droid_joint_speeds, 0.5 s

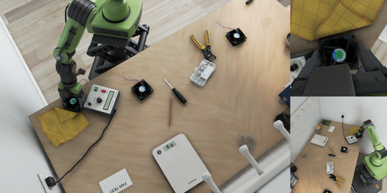R joints 89 56 -26 99 -23 5 4, -85 -493 24, -4 -34 -94, -99 13 0, 89. Torso joints 158. Camera 388 -874 1148, -11 39 -92, 98 20 -3

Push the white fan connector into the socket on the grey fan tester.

[0.06, -0.17, -0.04, 0.10, -0.17, 0.04, -0.32, 0.05, 0.000]
